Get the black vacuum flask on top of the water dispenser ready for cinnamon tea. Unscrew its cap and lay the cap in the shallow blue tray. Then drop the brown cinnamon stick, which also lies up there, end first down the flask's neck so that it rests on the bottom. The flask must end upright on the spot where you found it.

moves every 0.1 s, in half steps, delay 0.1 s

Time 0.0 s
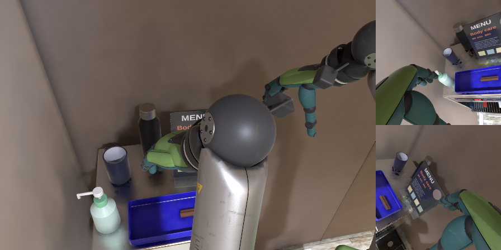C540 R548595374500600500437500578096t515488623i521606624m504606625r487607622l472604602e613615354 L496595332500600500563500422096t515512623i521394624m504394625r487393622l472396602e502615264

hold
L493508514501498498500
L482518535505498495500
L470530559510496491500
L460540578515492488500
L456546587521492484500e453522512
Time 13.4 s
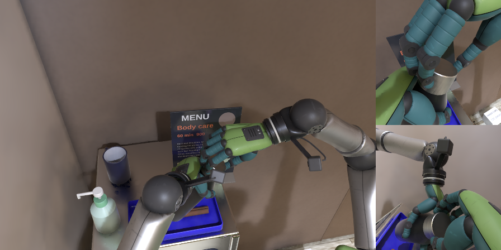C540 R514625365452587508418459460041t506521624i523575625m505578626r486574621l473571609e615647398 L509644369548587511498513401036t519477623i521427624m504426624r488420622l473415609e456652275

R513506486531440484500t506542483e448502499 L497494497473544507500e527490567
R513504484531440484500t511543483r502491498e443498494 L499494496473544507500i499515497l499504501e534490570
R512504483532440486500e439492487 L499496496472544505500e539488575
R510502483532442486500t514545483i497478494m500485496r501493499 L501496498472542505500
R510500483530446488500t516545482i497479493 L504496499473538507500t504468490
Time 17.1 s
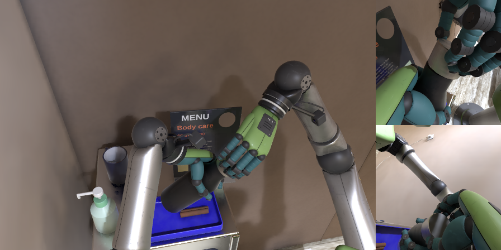C540 R522619364446584506477492403039t516519625i521573626m504572626r487567622l473568609e598646395 L510643364532585458442482421033t520475622i521427624m504427623r488421622l473415609e470650301

R523470494500502498500 L496498501t501471491l501502500
R515482494497510495500t501520496 L480500511503492495500
R503498495492520492500 L459500527504482491500
R475532498489532488500e517504508 L436496539506472482500e483514490
R451562502488540485500e512514515 L423492546509464477500e478516485
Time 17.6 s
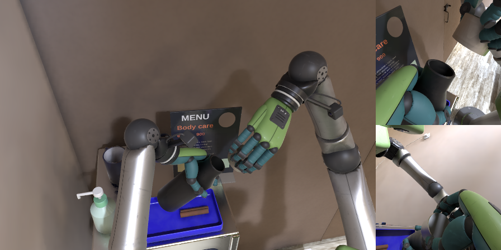C540 R527614362449586507470490405040t516519625i522573626m504572626r488567621l473568609e600643393 L506643367538584461447485417033t520475622i521427623m504427623r488421622l473415609e469651301

R437578504485540483500t501522496i498486497r500498500e502520516 L418486550510458475500e478516485
R433578504486538485500t501524495i498485497 L420480549512456472500e481516488
R432576507486540485500t502526493i498484496m501494498 L426472550512456472500e485512489
R428574510486540487500t502527493i498483496m501493498r500496499 L429468547512458474500e490508492
R426572510486540487500 L432466548512456474500e492506494
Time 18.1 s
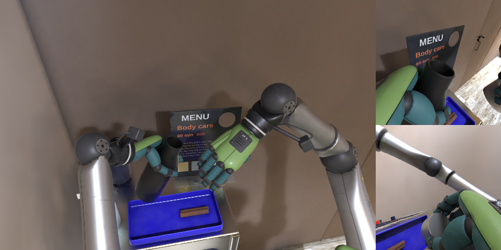C540 R512633364467594512436487424039t516519625i521574626m504573626r487568622l473568609e600647396 L487638381567573488480503402033t520475622i521427623m504427623r488421622l473415609e464655298

R423570513486542485500 L432466550512456472500e492506494
R421568514486542485500 L438466549512456472500e492504494
R421566514486542487500 L442468548510458475500e492506492
R421566514488542486500 L449472544511460477500e492506494
R423566515488542485500 L454478540509466479500e495504495
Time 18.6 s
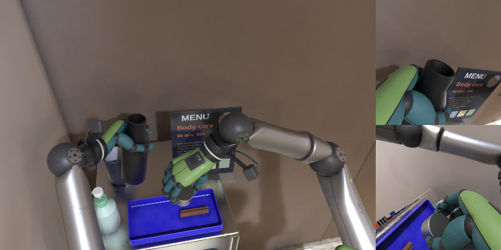C540 R489655367487599508409491460039t516520624i521574626m504573626r487567622l473568609e588648393 L468628397581551528526513404033t520475622i521427623m504427623r488421622l473415609e462657297

R431566513488540486500 L467484531506474484500
R443566512489538488500 L479488524504482491500
R465558507492528492500 L491492513
R484546502497516495500 L497496505
R496526501500506498500t502523494i499484496 L500498500500498500500
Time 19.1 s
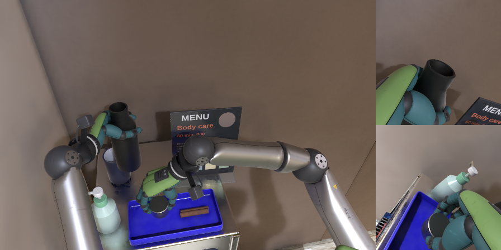C540 R476671369499600500401499490039t516520624i521574626m504573626r487567622l473568609e579650390 L461625404580541544543513411033t519475622i520427623m504427623r488421622l473415609e462658297

Rt501520496i499486497m501494499r501497499
L500500498500500500500
Rt501520496
R500502500m501495498 L502498500
R498512500
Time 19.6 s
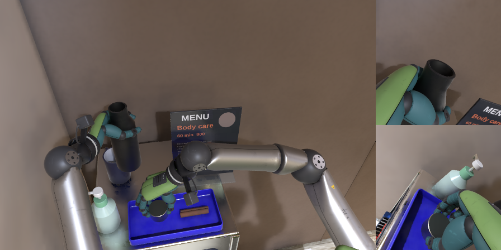C540 R475674369500600500400500493039t516519625i521573626m504573626r488567622l473568609e578651390 L460625404580541545543513411033t519475622i520427623m504427623r488421622l473415609e462658297

R496526499 Lt501472492i500515498
R496536499e504508507
R496536499
R500526498
R500518500
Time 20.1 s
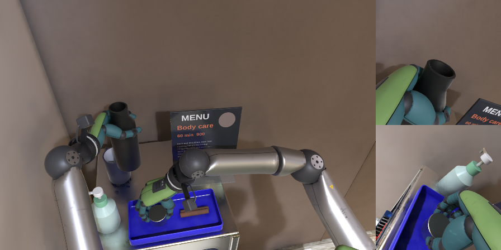C540 R474681369500600500400500493040t516519625i521574626m504573626r488567622l473568609e579653392 L461625404580541545543513411033t519475622i521427624m504427623r488421622l473415609e462658297

hold
Rt502522496
Rt502524495i498485497m501494499
Rt502526493i498484496m501494498
Rt502521496i499487498m501495499
Rt500507499i500496499m500498499r500499500
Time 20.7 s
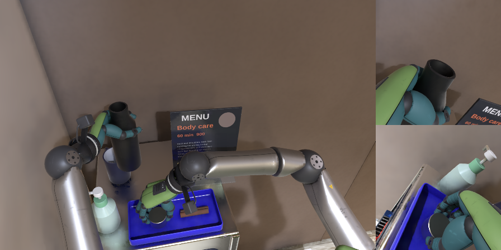C540 R474682369500600500400500493039t516519625i521573626m504573626r488567622l473568609e579653392 L461625404580541545543513411033t519475622i521427624m504427623r488421622l473415609e462658297

Rt500499500i500501500m500501500r500501500l500501500
Rt500499500i500501500m500501500r500502500l500502500
R500504498t500499500i500502500m500502500r500502500l500503500
Rt500498500i500502500m500503500r500503500l500503500
Rt500495500i500505500m500506500r500507500l500507500
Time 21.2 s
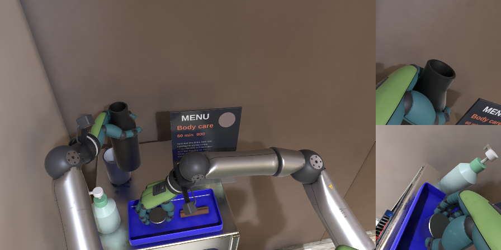C540 R474683369500600500400500493044t516516625i522576626m504575626r487570622l473570609e579654392 L461625404580541545543513411033t519475622i521427624m504427623r488421622l473415609e462658297

Rt500490500i500509500m500512500r500513500l500517500
Rt500490499i500509499r500514500
Rt500495500
Ri499502500m500501500l500504500
Rt500501500l500502500
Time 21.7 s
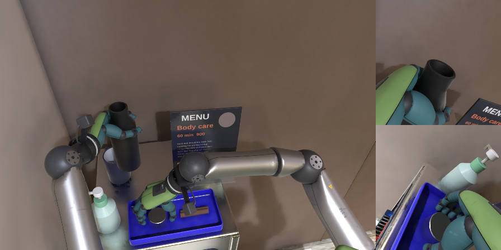C540 R474683369500600500400500493066t515506624i522586625m504587626r487586622l473587609e579654392 L461625404580541545543513411033t519475622i521427624m504427623r488421622l473415609e462658297

hold
Rr500501500
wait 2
R500474500
R500452500500504500500t500503500i500498500m500497500r500498500l500498500
R506450500503520497500t500509500i500492500m500491500r500492500l500492500
R514460505509538494500t500502500i501500500m500499500r500494500l500495500e507446461
